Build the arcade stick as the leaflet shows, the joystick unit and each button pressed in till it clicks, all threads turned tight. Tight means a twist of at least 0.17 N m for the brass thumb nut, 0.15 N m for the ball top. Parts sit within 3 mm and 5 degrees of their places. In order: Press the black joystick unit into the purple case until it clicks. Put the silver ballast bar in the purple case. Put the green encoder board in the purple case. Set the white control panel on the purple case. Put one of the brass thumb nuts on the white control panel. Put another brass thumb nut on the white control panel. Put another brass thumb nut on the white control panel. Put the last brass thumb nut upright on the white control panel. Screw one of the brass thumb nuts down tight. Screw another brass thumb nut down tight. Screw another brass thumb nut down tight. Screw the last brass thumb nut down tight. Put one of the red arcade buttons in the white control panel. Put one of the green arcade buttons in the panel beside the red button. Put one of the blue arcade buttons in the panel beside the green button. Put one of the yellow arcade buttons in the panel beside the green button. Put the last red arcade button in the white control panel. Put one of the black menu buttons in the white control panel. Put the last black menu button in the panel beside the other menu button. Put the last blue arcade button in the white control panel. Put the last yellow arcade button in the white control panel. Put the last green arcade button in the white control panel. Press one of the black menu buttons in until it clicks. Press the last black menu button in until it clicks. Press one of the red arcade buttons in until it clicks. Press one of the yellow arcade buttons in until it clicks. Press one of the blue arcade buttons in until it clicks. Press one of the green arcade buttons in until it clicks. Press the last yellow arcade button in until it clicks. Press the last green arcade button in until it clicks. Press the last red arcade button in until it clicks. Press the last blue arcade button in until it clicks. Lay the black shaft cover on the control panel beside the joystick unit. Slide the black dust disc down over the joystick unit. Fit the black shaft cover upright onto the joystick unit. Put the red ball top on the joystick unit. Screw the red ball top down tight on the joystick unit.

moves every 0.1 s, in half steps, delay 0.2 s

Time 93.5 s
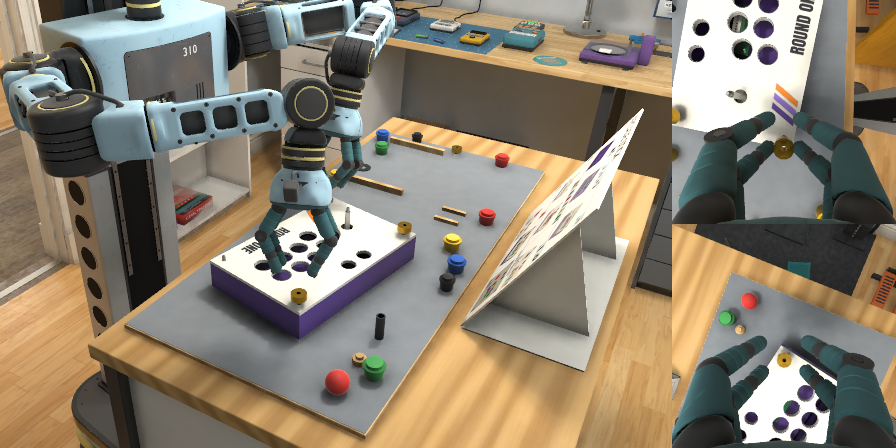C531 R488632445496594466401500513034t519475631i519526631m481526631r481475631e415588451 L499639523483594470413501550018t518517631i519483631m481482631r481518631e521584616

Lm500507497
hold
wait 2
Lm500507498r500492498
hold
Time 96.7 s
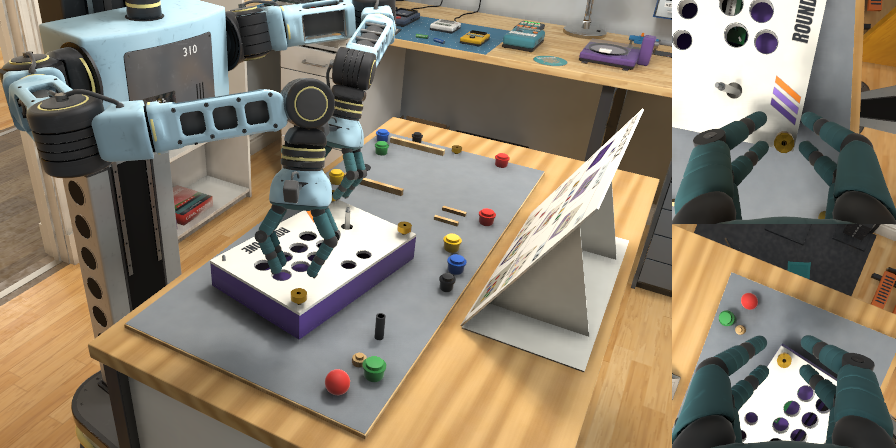C531 R488632445496594466401500513034t519475631i519526631m481526631r481475631e415588451 L501643526484594471412499547035t518526631i519474631m481475631r481525631e520586618

L581496594508462499500t500501500i500499500m500498500r500502500
L584500597510456498500
L583502595509452497500
L583504595509448497500i500499500
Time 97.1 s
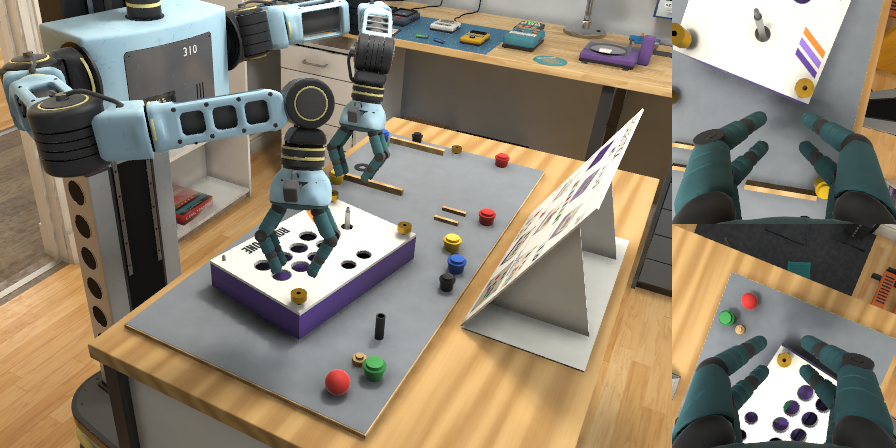C531 R488632445496594466401500513034t519475631i519526631m481526631r481475631e415588451 L516642542490596472404498527036t518526631i519474631m481474631r481526631e515589634

L584506597509444497500
L584506597508442497500
L584506597505440496500
L584506597504440494500
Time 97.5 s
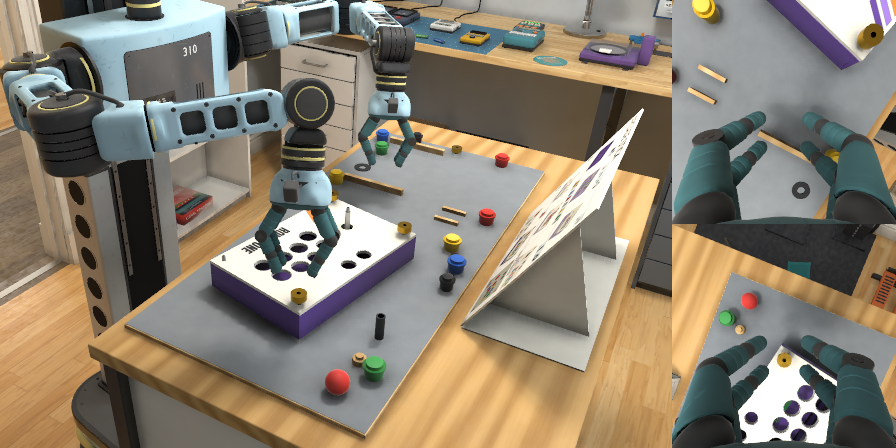C531 R488632445496594466401500513034t519475631i519526631m481526631r481475631e415588451 L531643559500597475400498494037t518527631i519473631m481473631r481527631e507593646

L582508598502438495500
L582508598501440496500
Re502500499 L584510597500440494500e471518525
L584510597498442494500
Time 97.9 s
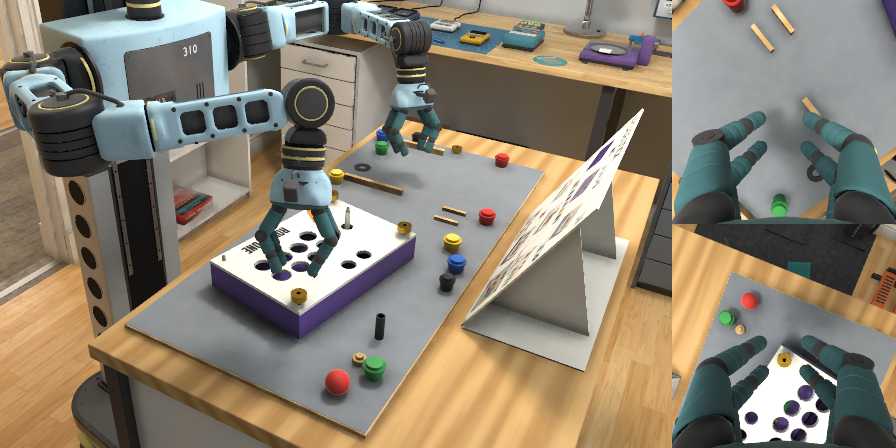C531 R488632445496594466401500513034t519475631i519526631m481526631r481475631e415588451 L547644577511597477409500458038t518527631i519473631m481473631r481527631e499596653

L583512595495444493500
L583514595495448493500
L583514595495452493500
L581516594495460493500
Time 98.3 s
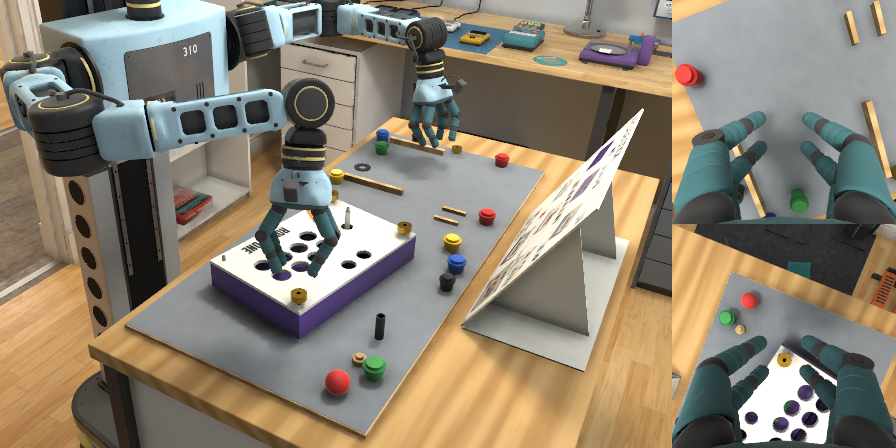C531 R488632445496594466401500513034t519475631i519526631m481526631r481475631e415588451 L563647594521596480429501430038t518527631i519473631m481473631r481527631e495598657

L574518588495466493500
L560520572496474495500
L544520552498482494500
L523514530501490496500
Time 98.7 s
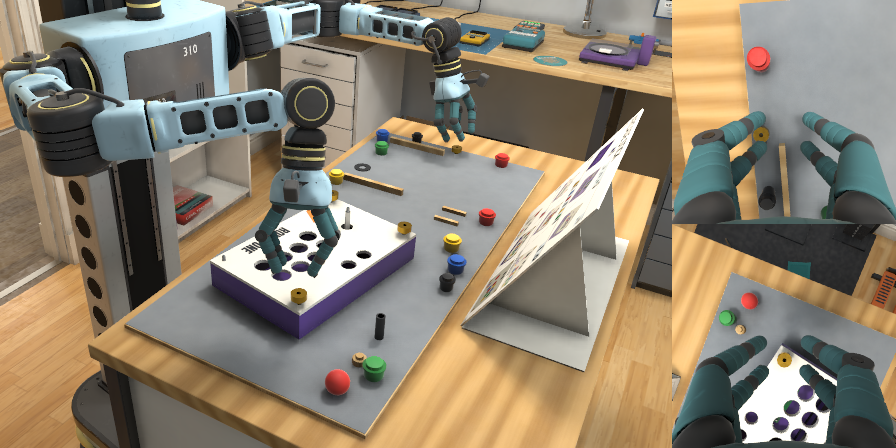C531 R488632445496594466401500513034t519475631i519526631m481526631r481475631e415588451 L577650609527595482446499416038t518527631i519473631m481473631r481527631e494598657

hold
hold
hold
hold
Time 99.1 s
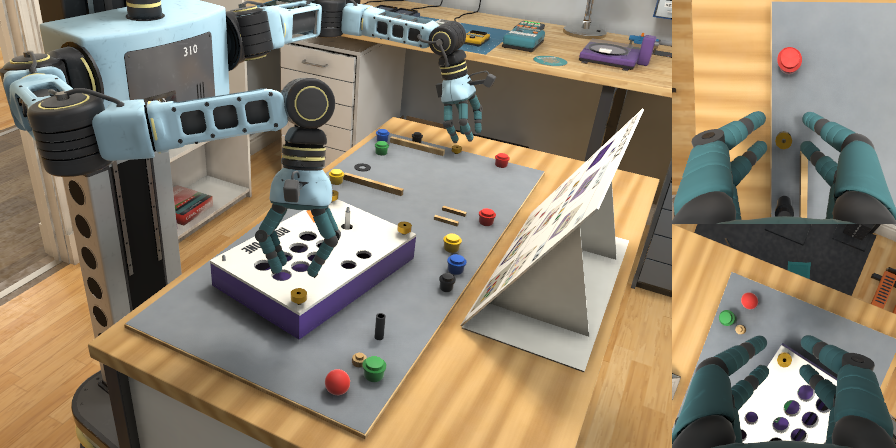C531 R488632445496594466401500513034t519475631i519526631m481526631r481475631e415588451 L580652613529594483450500414038t518527631i519473631m481473631r481527631e495598657

hold
hold
L497498497
hold
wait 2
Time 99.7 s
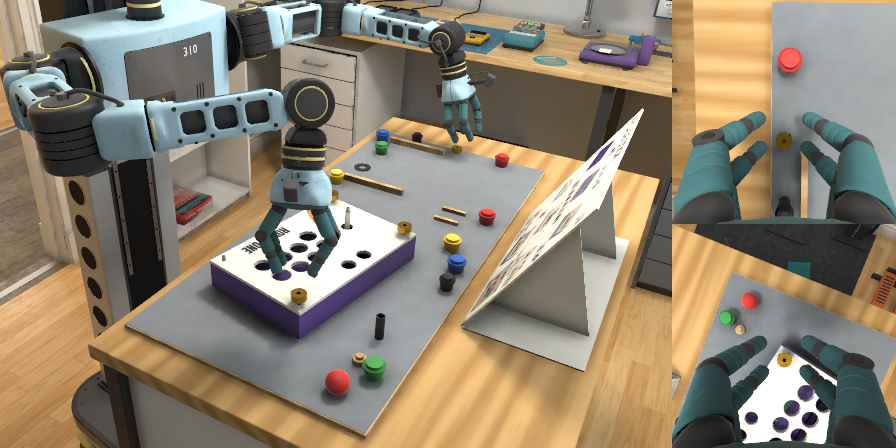C531 R488632445496594466401500513034t519475631i519526631m481526631r481475631e415588451 L580652613530594483450501414038t518527631i519473631m481473631r481527631e495598657

L497524499498500501500
L496546501498498501500
L496548501
L496532501
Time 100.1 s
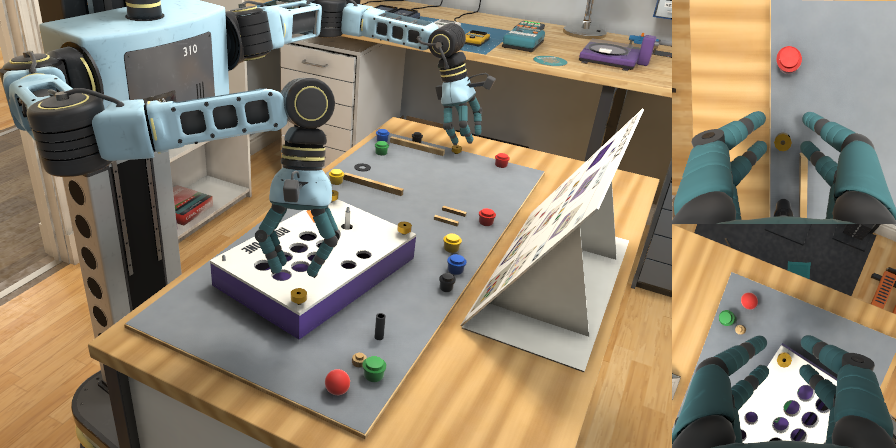C531 R488632445496594466401500513034t519475631i519526631m481526631r481475631e415588451 L580656613529594483450500413038t518527631i519473631m481473631r481527631e495598656

L496514499
hold
L496500501
Lt500495500i500505500m500505500r500495500
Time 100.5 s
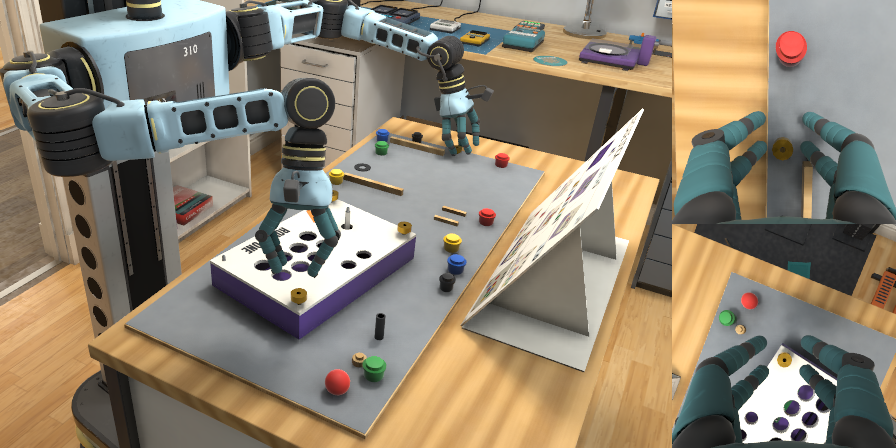C531 R488632445496594466401500513034t519475631i519526631m481526631r481475631e415588451 L580660613529594483450500413038t518527631i519473631m481473631r481527631e495598656

Lm500510500
L497500499t500495500i500505500r500495500
Lt500495500i500505500m500504500r500495500
Lt500495500i500505500m500503500r500495500
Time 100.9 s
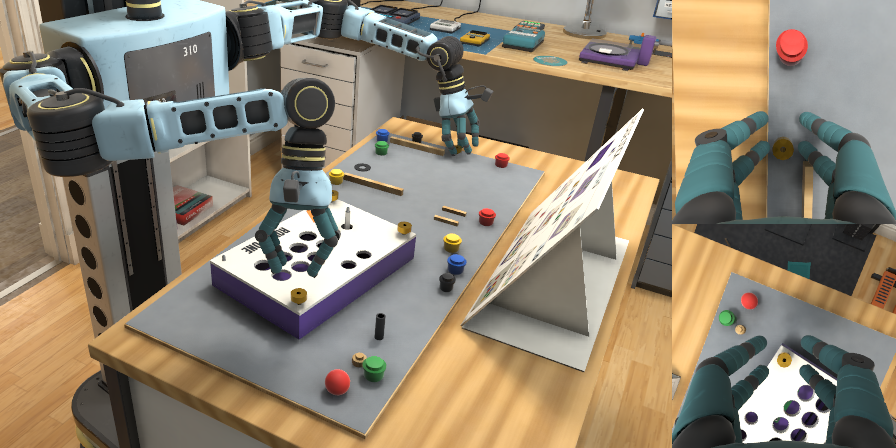C531 R488632445496594466401500513034t519475631i519526631m481526631r481475631e415588451 L580661613529594483451500413029t518522631i519477631m481480631r481523631e495598656

Lt500497499i500505499m500504499r500495499
Lt500488495i500519492m500520492r500480492
Lt500479490i500532483m500534482r500467482
Lt500479489i500532481m500536479r500464479
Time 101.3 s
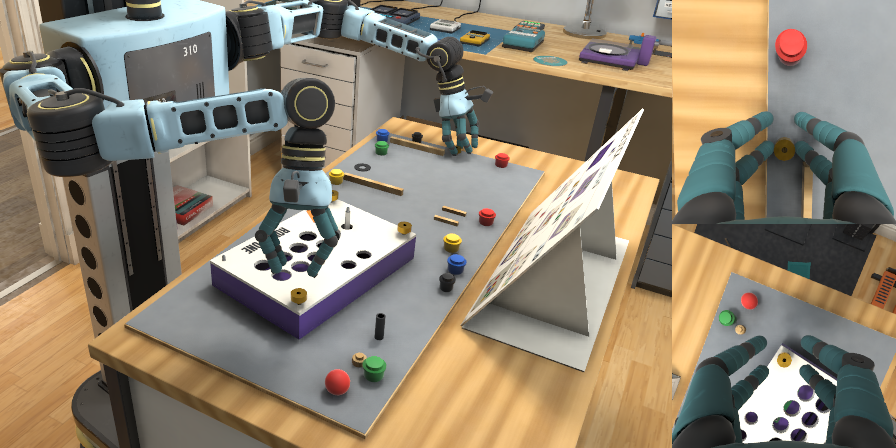C531 R488632445496594466401500513034t519475631i519526631m481526631r481475631e415588451 L580661613529594483451500413016t518516630i519484630m481482631r481519631e495598656

Lt500489495i500517490m500531483r500469483
Lt500510505i500486506m500486505r500511505
Li500485506r500512505
Lt500510504i500485506m500486505r500512505
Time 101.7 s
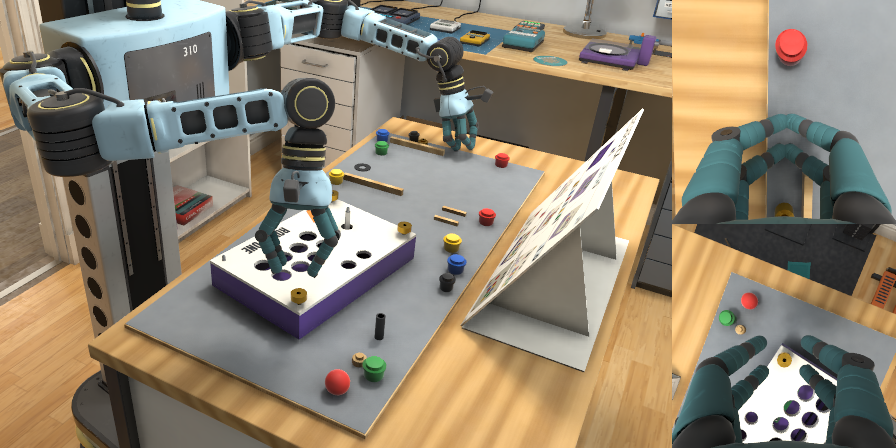C531 R488632445496594466401500513034t519475631i519526631m481526631r481475631e415588451 L580661613529594483451500413000t518508627i519496625m481495626r481507626e495598656

Lm500492503
L498494501i500497501r500503501
L496478501
L491458503501494502500t500499500e494504502
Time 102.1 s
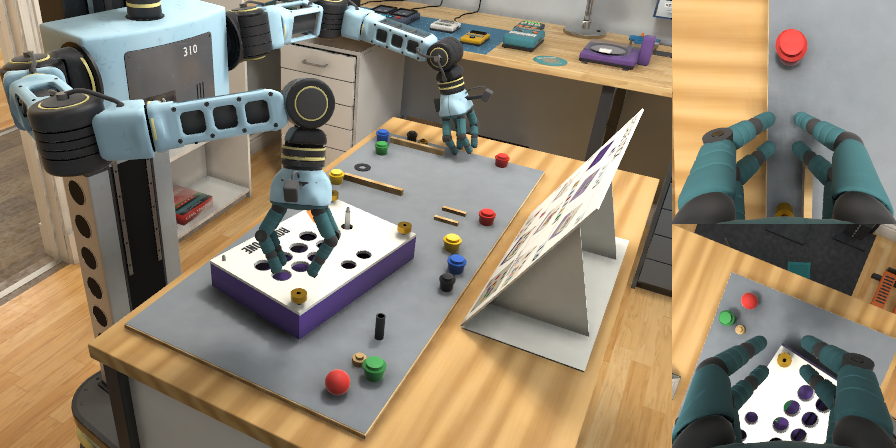C531 R488632445496594466401500513034t519475631i519526631m481526631r481475631e415588451 L580661613529594483451500413019t518518631i519482631m481482631r481518631e495598656

L470444517501474508500m500501500r500499500e484512510
L448444532502450516500t500502500i500497500m500497500r500503500
L428462547504428522500t500503500
L420484554506420523500
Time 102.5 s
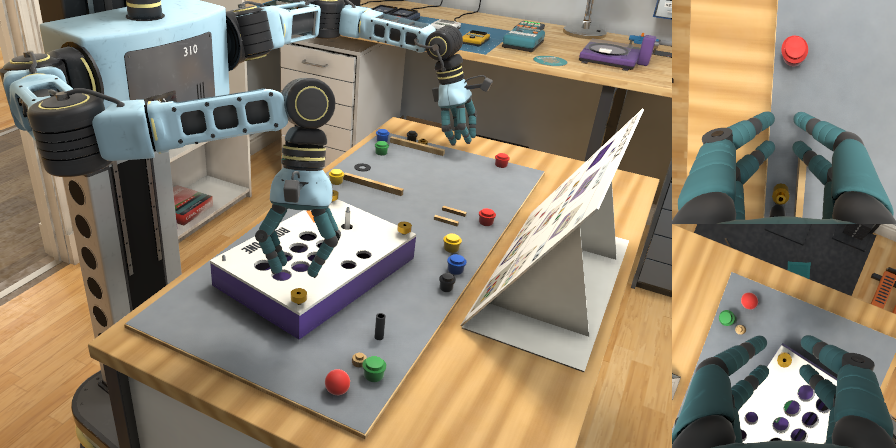C531 R488632445496594466401500513034t519475631i519526631m481526631r481475631e415588451 L576652616528595487463498407019t518518631i519482631m481482631r481518631e492600659

L428504547507432519500m500499500
L445516535505452513500
L469514520503474508500
L484508508
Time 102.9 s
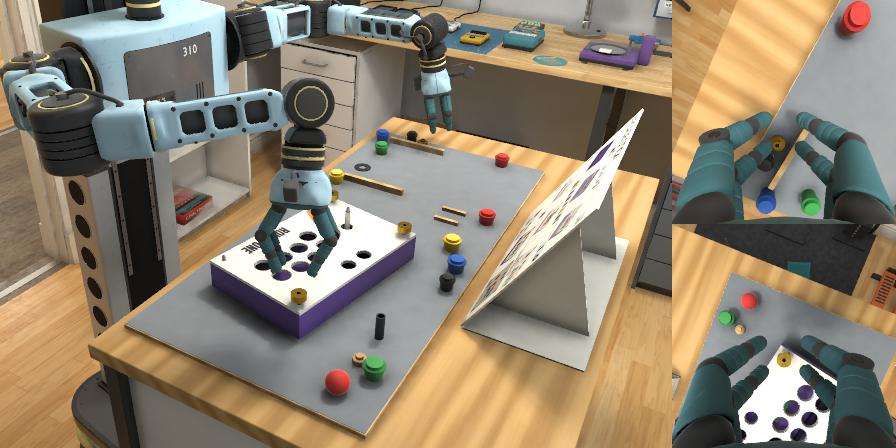C531 R488632445496594466401500513034t519475631i519526631m481526631r481475631e415588451 L563652624520598500504499400025t518520631i519480631m481479631r481521631e485601662

hold
hold
hold
hold
hold
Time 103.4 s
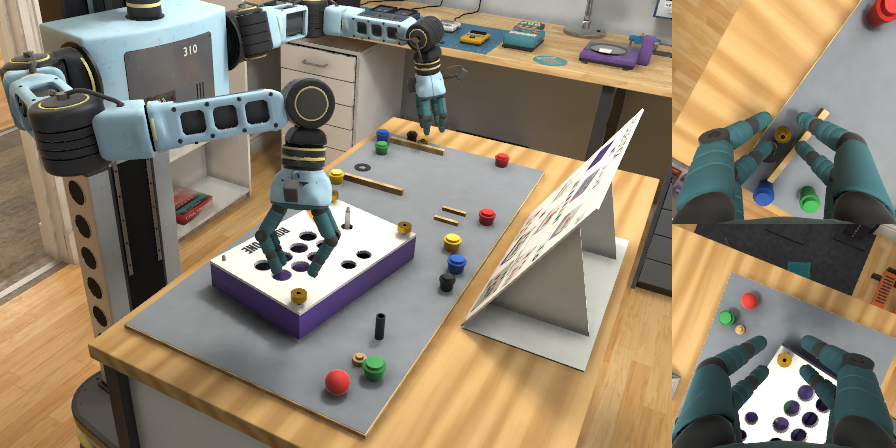C531 R488632445496594466401500513034t519475631i519526631m481526631r481475631e415588451 L562653626518598501509499400025t518520631i519480631m481479631r481521631e484601663

L498502501t500497499i500504499m500506498r500495498
L498506501503500501500t500487495i500519493m500521492r500480492
L498514501t500494498i500508497m500509497r500491497
L498522501t500486494i500522490m500522490r500478490
L496524501t500506503i500492504m500490504r500509504
L496522501
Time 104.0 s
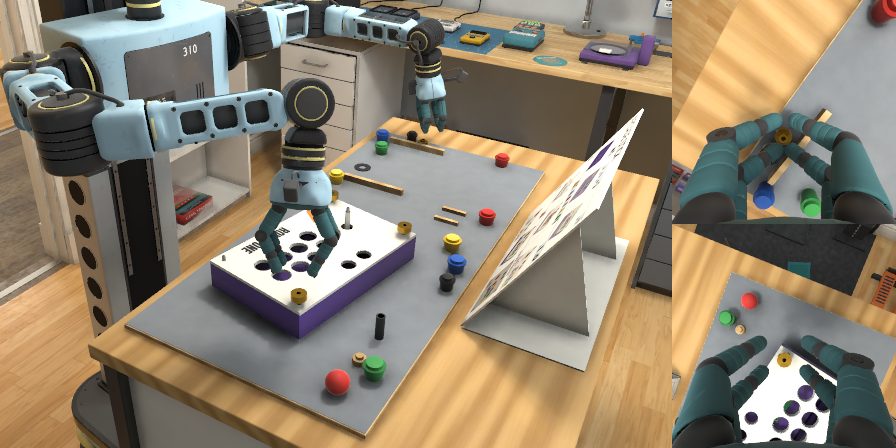C531 R488632445496594466401500513034t519475631i519526631m481526631r481475631e415588451 L562656626517598502509501400003t518511628i519492626m481493627r481507626e485601662

L496518501
L498512501
L497508499
Lt500497500i500502500m500503500r500497500
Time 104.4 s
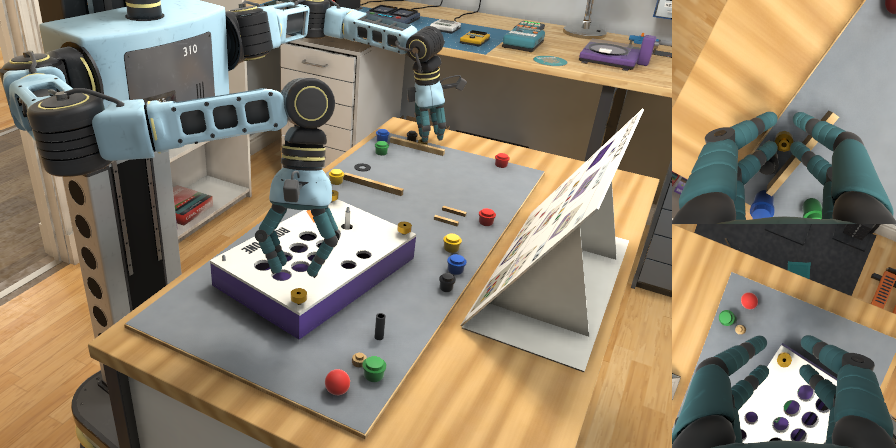C531 R488632445496594466401500513034t519475631i519526631m481526631r481475631e415588451 L562659626517598502509501400018t518517631i519484631m481483631r481517631e485600662

Lt500492497i500513495m500512495r500488496
Lt500497500i500503500m500503500r500497500
Lt500490496i500516493m500516493r500485494
Li500512495
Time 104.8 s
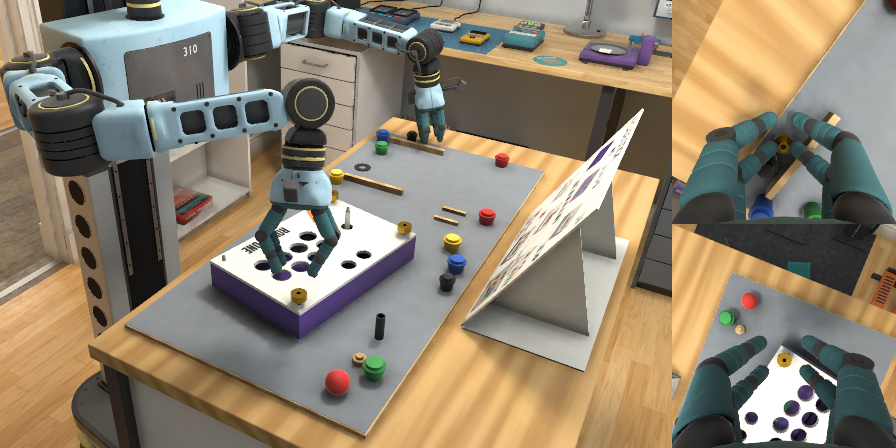C531 R488632445496594466401500513034t519475631i519526631m481526631r481475631e415588451 L562660626517598502509501400006t518512629i519490629m481488629r481511629e485600662

Lt500495498i500507497m500509497r500492497
Lt500506503i500490504m500497502r500504502
L500498500i500490504m500496502
L502498499r500505502
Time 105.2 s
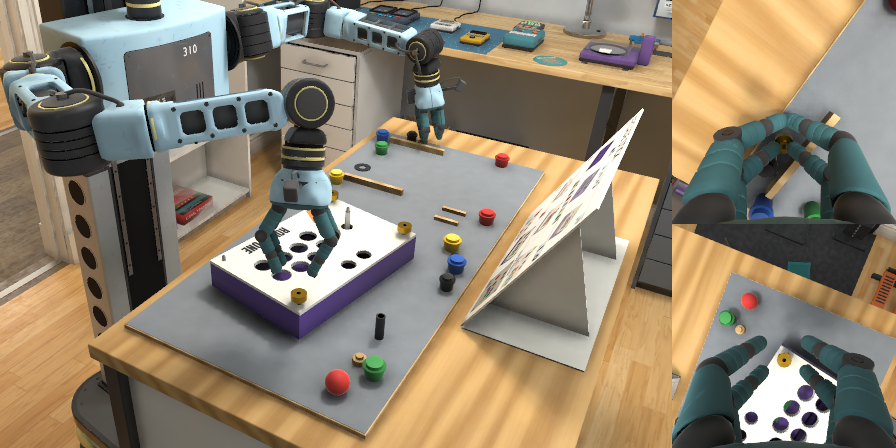C531 R488632445496594466401500513034t519475631i519526631m481526631r481475631e415588451 L562660626517598502509500400000t518509629i519494628m481489630r481511629e485600662

L509498495500496500500r500504502
L514498491500488500500m500499500r500501500
L518498491499472498500m500501500r500499500e523500487
L519498493499456498500m500501500e528500484
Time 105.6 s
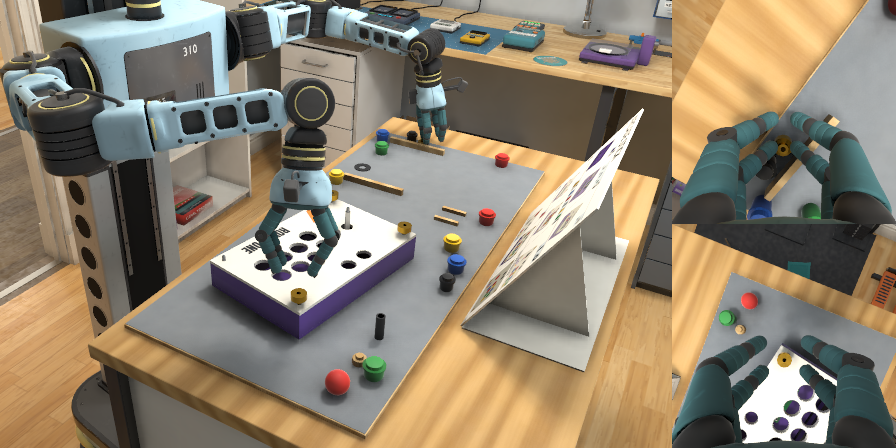C531 R488632445496594466401500513034t519475631i519526631m481526631r481475631e415588451 L563660625517599502512500401012t518514631i519486631m481485631r481516632e487600661

L519496493500444500500
L519496493500436500500
L515498495502432499500
L511498496502432499500
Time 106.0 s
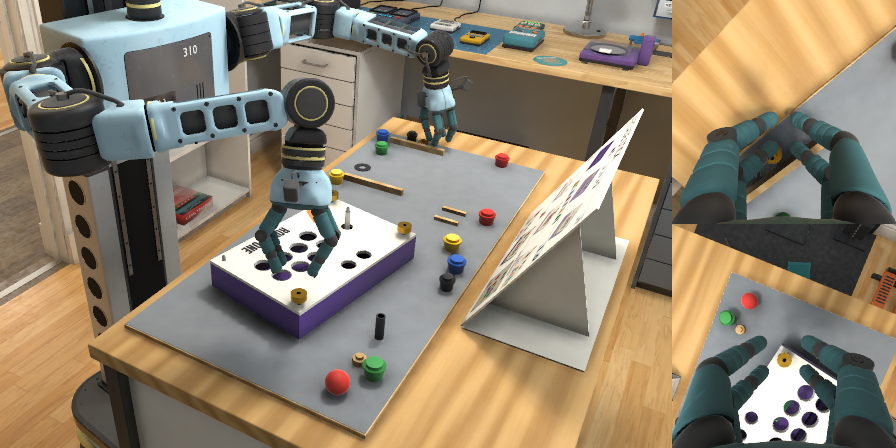C531 R488632445496594466401500513034t519475631i519526631m481526631r481475631e415588451 L567660624515599507542500409012t518514631i519486631m481486631r481514631e492599658

L506498498501436497500
L502498499499444498500
L499500503500458500500
L498498501500474500500t500506500i500494500m500494500r500506500
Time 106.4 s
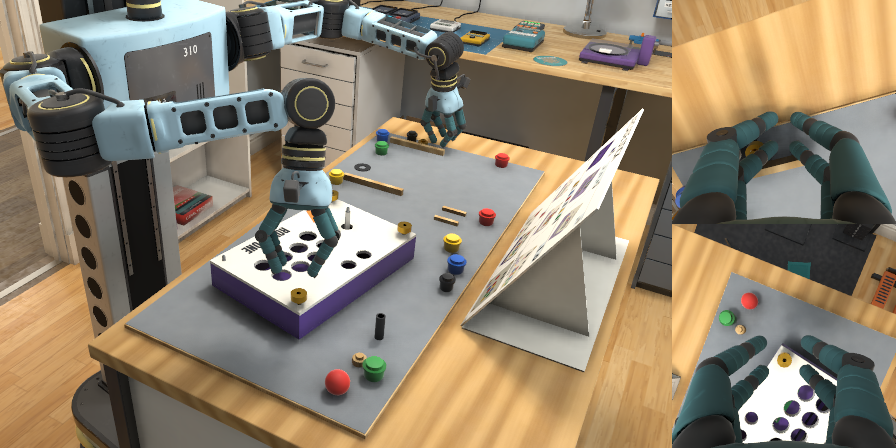C531 R488632445496594466401500513034t519475631i519526631m481526631r481475631e415588451 L569660624512598513575500434012t518514631i519486631m481486631r481514631e496598655

Lt500511500i500489500m500489500r500511500
hold
hold
hold
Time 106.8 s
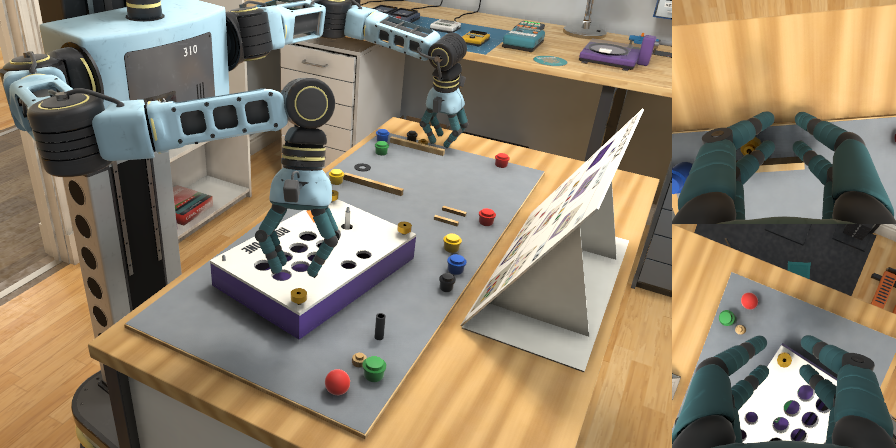C531 R488632445496594466401500513034t519475631i519526631m481526631r481475631e415588451 L569660624510598514582500443028t518523631i519478631m481478631r481522631e497597655

hold
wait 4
L494480502502496499500
L489462504502490499500
L467452514506466500500
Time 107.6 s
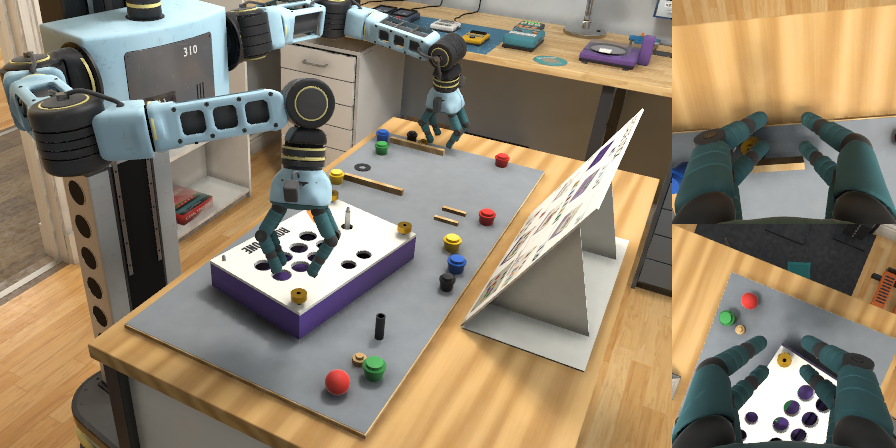C531 R488632445496594466401500513034t519475631i519526631m481526631r481475631e415588451 L569660624510598515582500443034t518525631i519475631m481475631r481525631e497597655

L443452525513442500500
L427462535520420497500e474512516
L422472538524414496500t500503500i500497500m500497500r500503500
L431488533521428494500
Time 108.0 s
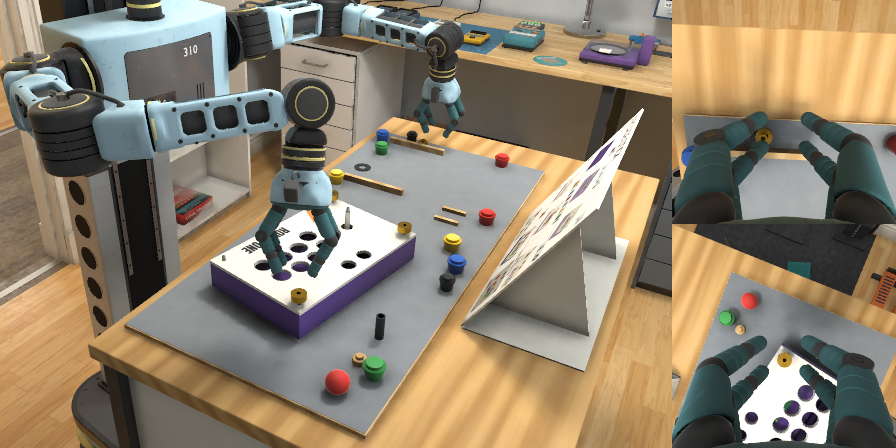C531 R488632445496594466401500513034t519475631i519526631m481526631r481475631e415588451 L563652627507597521593502464034t518525631i519475631m481475631r481525631e493598658

L446498526516448496500
L467502516510472498500
L484502508504488501500
hold
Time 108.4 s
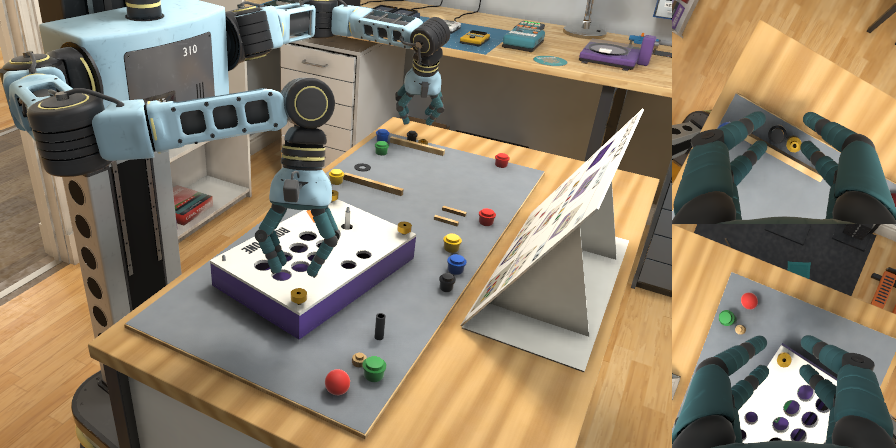C531 R488632445496594466401500513034t519475631i519526631m481526631r481475631e415588451 L551650633499594533600500504039t518528631i519473631m481472631r481528631e489600660

hold
hold
L496520499
L496540499
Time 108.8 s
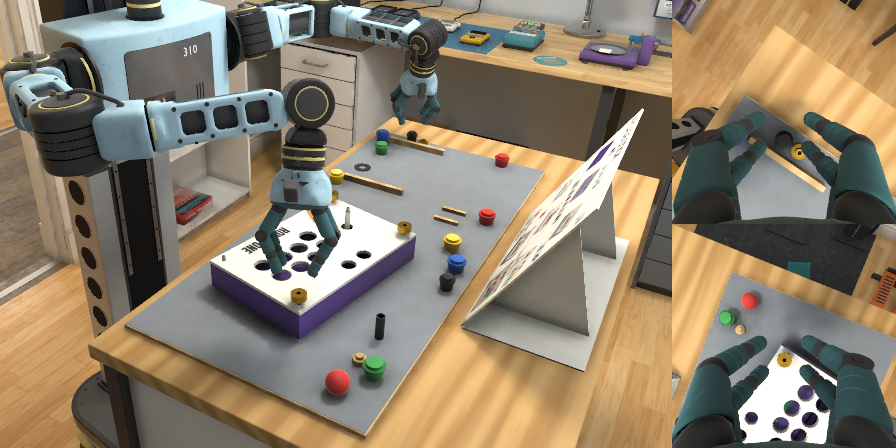C531 R488632445496594466401500513034t519475631i519526631m481526631r481475631e415588451 L550650634498594534600500507040t518528631i519472631m481472631r481528631e489600660

L496544501
L496532501
L497518499
L497510499
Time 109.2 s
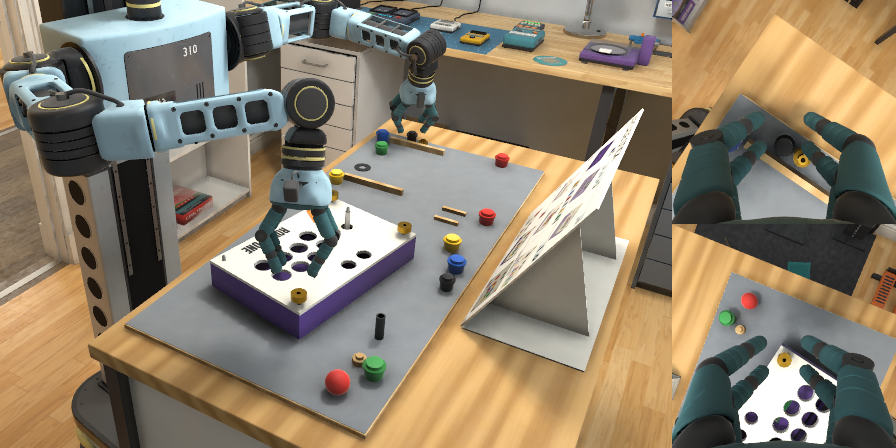C531 R488632445496594466401500513034t519475631i519526631m481526631r481475631e415588451 L550657634497594535600500507040t518528631i519472631m481472631r481528631e490600660

hold
hold
hold
L496500501t500495500i500505500m500506500r500494500
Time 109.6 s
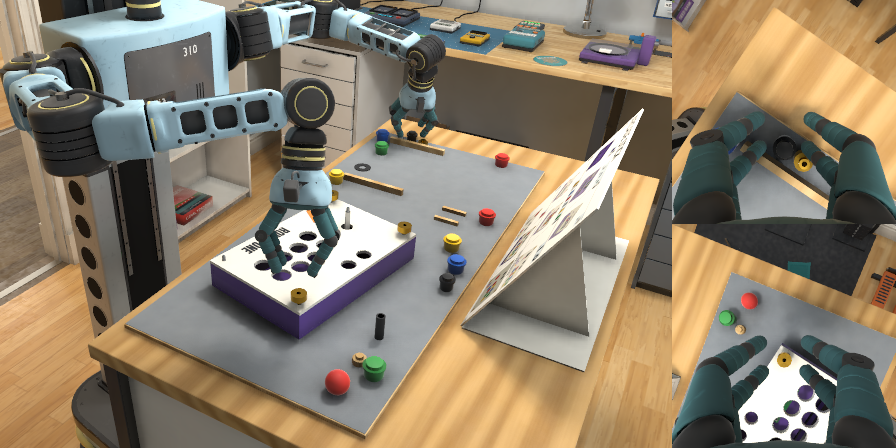C531 R488632445496594466401500513034t519475631i519526631m481526631r481475631e415588451 L550659634497594534600500507040t518528631i519472631m481472631r481528631e490600660

hold
Lt500495500
L497498499t500495500i500505500m500506500r500494500
Lt500495500i500505500
Lt500499500i500501500m500502499r500498499
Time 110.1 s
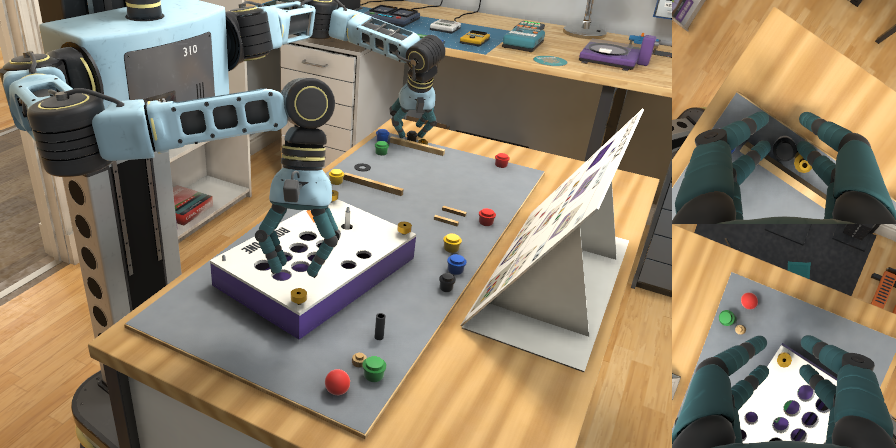C531 R488632445496594466401500513034t519475631i519526631m481526631r481475631e415588451 L550659634498594534600500507029t518522631i519477631m481478631r481522631e490600660

Lt500493497i500512496m500513495r500487495
Lt500485494i500523490m500525489r500475489
Lt500481492i500528486m500531485r500469485
Lt500487494i500520489
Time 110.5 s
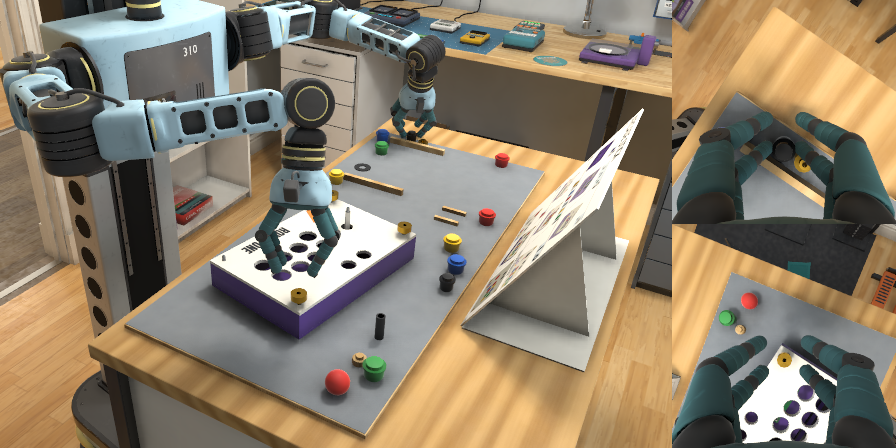C531 R488632445496594466401500513034t519475631i519526631m481526631r481475631e415588451 L550659634498594534600500507011t518514629i519488628m481481630r481519630e490600660

Lt500510505i500485507m500500501r500500501
Lt500511505i500484507
hold
Li500492503
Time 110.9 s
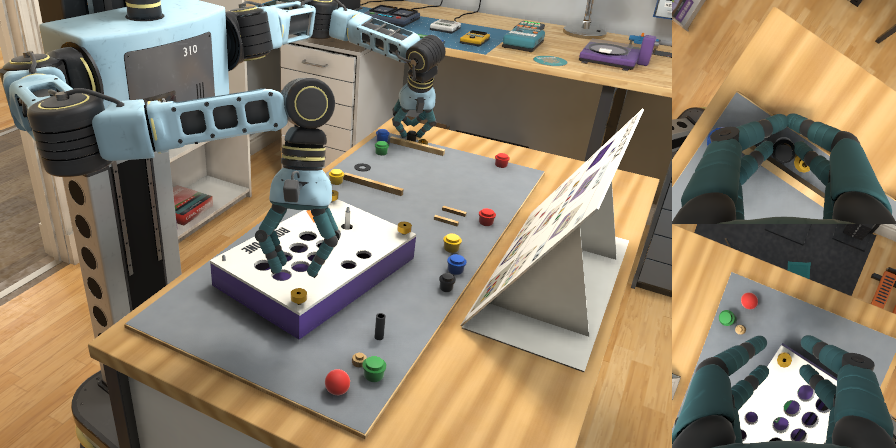C531 R488632445496594466401500513034t519475631i519526631m481526631r481475631e415588451 L550659634498594534600500507009t518514630i519489628m481480631r481520631e490600660

hold
L497484499m500503499r500497499
L497466497500502500500
L498452482500510500500m500504499r500496499
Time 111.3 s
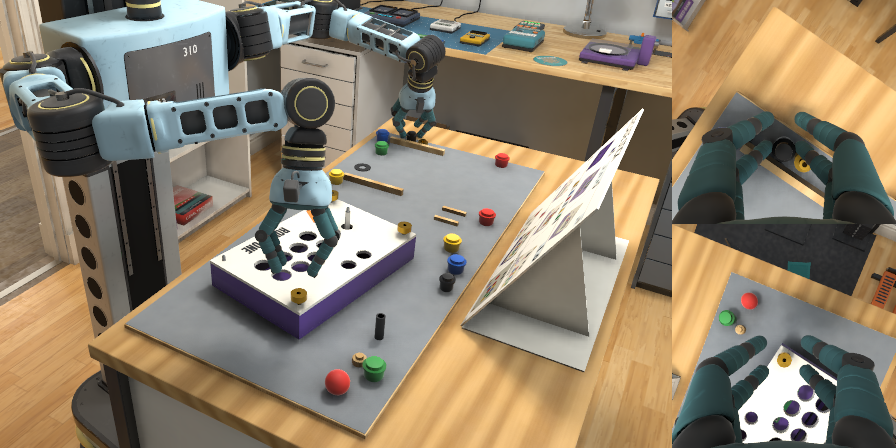C531 R488632445496594466401500513034t519475631i519526631m481526631r481475631e415588451 L550658634498594534600500507021t518519631i519482631m481480632r481520632e490600660

L498450465500518500500
L501468449498526501500
L500488441498532501500m500504499r500496499
L501506438500534500500
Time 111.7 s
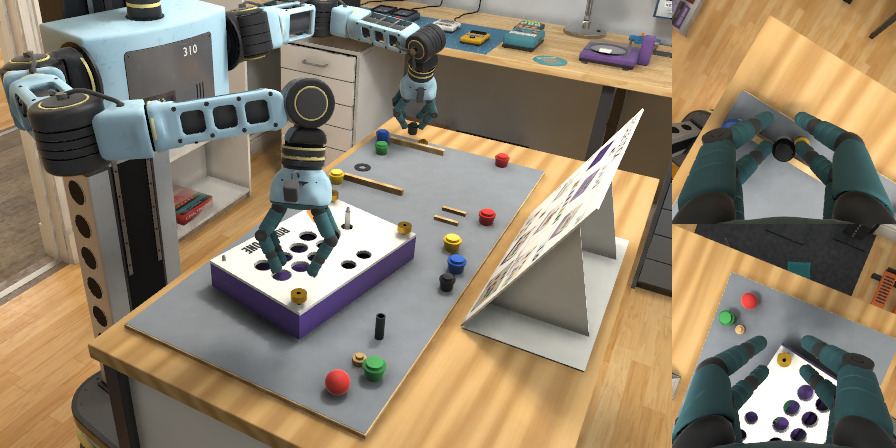C531 R488632445496594466401500513034t519475631i519526631m481526631r481475631e415588451 L550651629501594534600500497021t518519631i519481631m481480632r481520632e491599659

L499516439500534500500m500505499r500495499
L499524445500528500500
L499528456500520500500
L499526473
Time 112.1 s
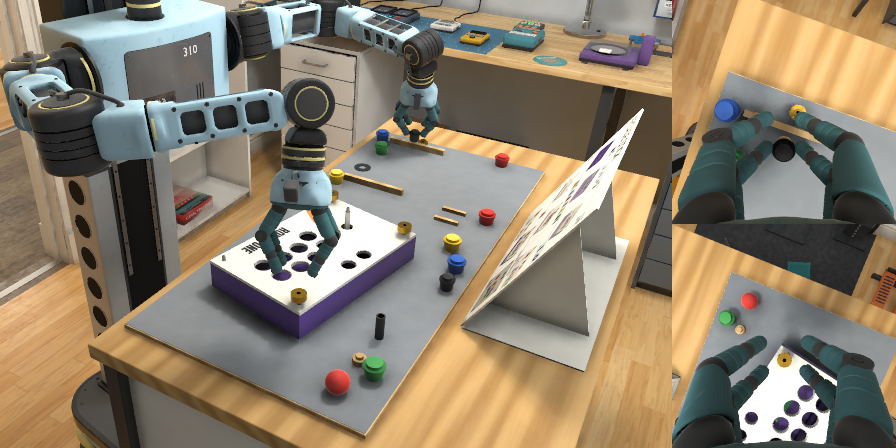C531 R488632445496594466401500513034t519475631i519526631m481526631r481475631e415588451 L551653618508594534597500477021t518519631i519481631m481480632r481520632e495598656

L498524488499504498500m500506498r500494498
L497516497
L497510499t500504500i500495500m500501498r500499498
L497504499t500508500i500491500m500496499r500504499
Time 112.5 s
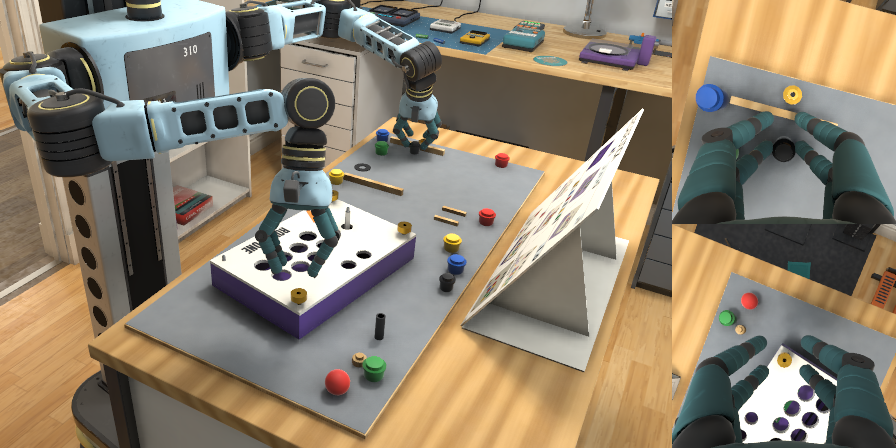C531 R488632445496594466401500513034t519475631i519526631m481526631r481475631e415588451 L551658614509594533596500473021t518519631i519481631m481480631r481520631e497597655

L497502499i500492500m500495499r500505499
Lm500494499r500506499
Lm500495500r500505500
hold
